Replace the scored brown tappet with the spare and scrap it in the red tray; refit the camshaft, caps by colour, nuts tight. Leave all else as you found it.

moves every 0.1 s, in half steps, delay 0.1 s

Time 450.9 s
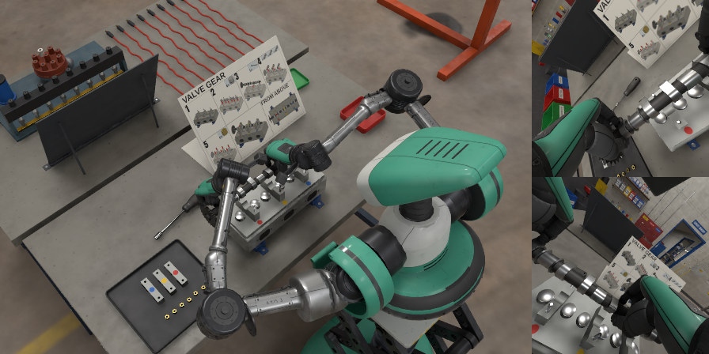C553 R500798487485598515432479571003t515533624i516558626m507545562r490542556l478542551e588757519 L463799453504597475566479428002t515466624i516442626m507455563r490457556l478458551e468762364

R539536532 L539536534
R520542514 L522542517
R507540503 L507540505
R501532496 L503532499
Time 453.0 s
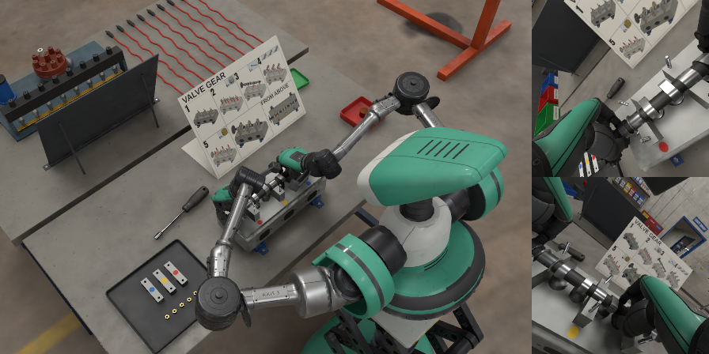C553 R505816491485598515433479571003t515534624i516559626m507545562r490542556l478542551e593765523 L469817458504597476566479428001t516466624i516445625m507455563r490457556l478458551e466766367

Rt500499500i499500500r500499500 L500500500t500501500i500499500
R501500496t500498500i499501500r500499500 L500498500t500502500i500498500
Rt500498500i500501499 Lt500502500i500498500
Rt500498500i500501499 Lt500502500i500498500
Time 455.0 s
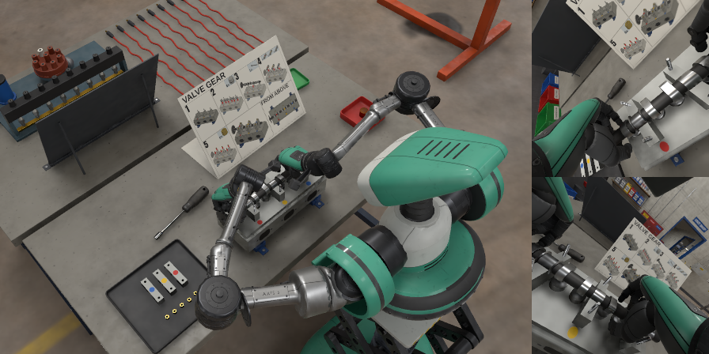C553 R505814491486598515433479571023t515521625i515573625m506544574r490540566l479539559e593765523 L469815458504597475567479428022t515479624i515427625m507457574r490459567l479461560e466765367

R502494501
L500496500
hold
hold
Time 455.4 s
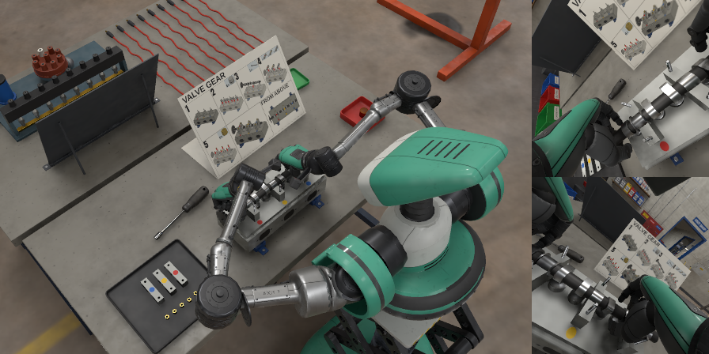C553 R505813491486598515433479571023t515521625i515573625m506544574r490540566l479539559e593764523 L469814458504597476566479428022t515479624i515427625m507457574r490459567l479461560e466764367

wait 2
L500500500
R498502499 L500502500
R498504499
L500502500
hold
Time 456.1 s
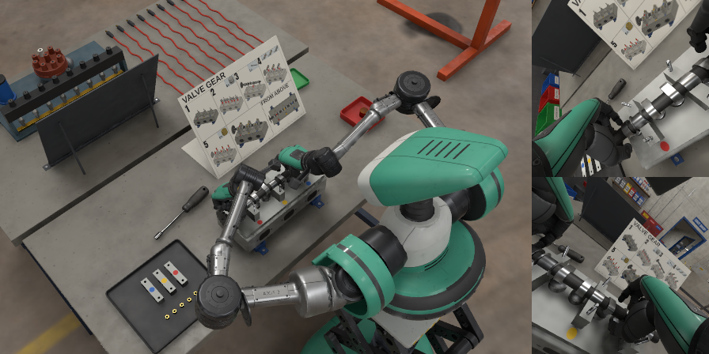C553 R505814491486598515433479571023t515521625i515573625m506544574r490540566l479539559e593764523 L469815458504597476566479428022t515479624i515427625m507457574r490459567l479461560e466765368

hold
R500480500 L500482500
R500460500 L500462500t500504500i500497500
R502438501 L497442497502500501500t500510500i500491500
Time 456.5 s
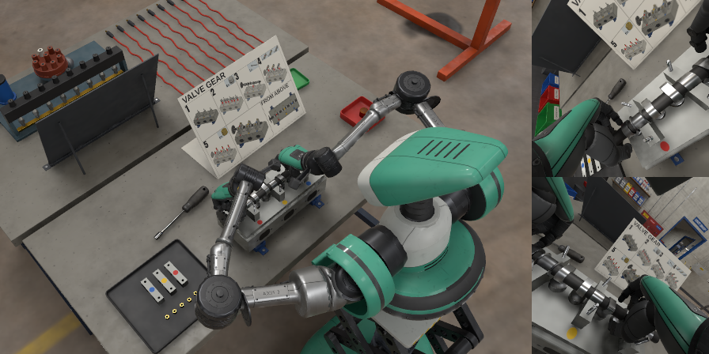C553 R505811491486598515433479571023t515521625i515573625m506544574r490540566l479539559e593762523 L469812458504597475566479428022t515479624i515427625m507457574r490459567l479461560e466764368

R508424507 L491430490506500502500t500514500i500486500
R525418524498502499500 L468432471508500501500t500517500i500483500
R547426541498504499500 L443444453510500502500t500518500i500483500
R564452558497506497500 L428466441510498502500t500514500i500485499
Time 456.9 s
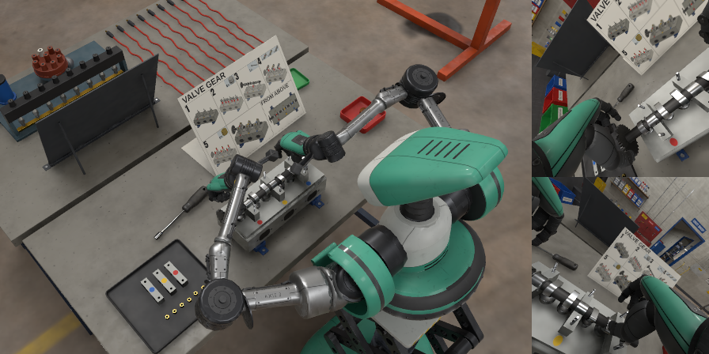C553 R508796495486598514433480572023t515521625i515573625m506544574r490540566l479539559e601756524 L464799454503598480567483427048t515496624i515409625m507456574r490459567l479461560e469764360

R575476569498508495500 L422486435510498502500t500510499
R581490575495508496500 L418504433508500501500
R581492575495508496500 L418514435510500502500
R581494575496508494500 L421526436509498504500i500499500
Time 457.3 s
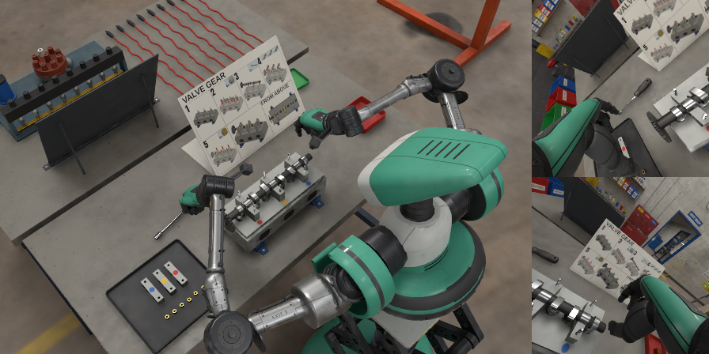C553 R525791509488599512437483576023t515521625i515573625m506544574r490540566l479539559e622759528 L446797440502599487567489427066t515509624i515398624m507456574r490459567l479461560e475772346

R581494575498508495500 L425538438509498504500
R581494575497508497500 L430552442510500502500
R581494575495508496500 L433560445510500502500e532528465
R581494575495508496500 L438566449509498504500e530528471
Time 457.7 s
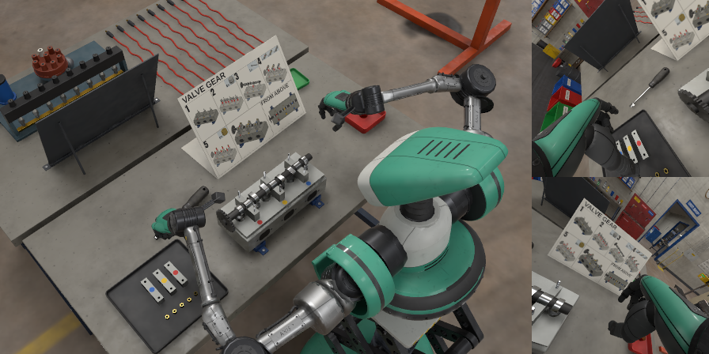C553 R543790525492599510441487580023t515521625i515573625m506544574r490540566l479539559e644764525 L430806428501600495568495426067t515509623i515397624m507456574r490459567l479461560e481778337

R581494575497510497500 L442570450509498504500e526524476
R579492574497508497500 L445568454e516512485
R581494575495508496500 L448568457e509508493
R581494575495508496500 L458564465502500501500
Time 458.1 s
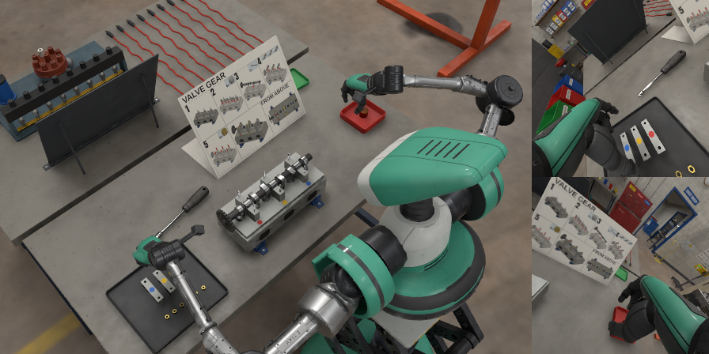C553 R560788541494600507446491583023t515521625i515573625m506544574r490540566l479539559e660768518 L417821418500600499568499427067t515509623i515397624m507456574r490459567l479461560e485781333

R577494574497508497500 L465556474
R573494568497508497500 L480550484
R566494563495510496500 L492542493
R557496553495510496500 L497526497
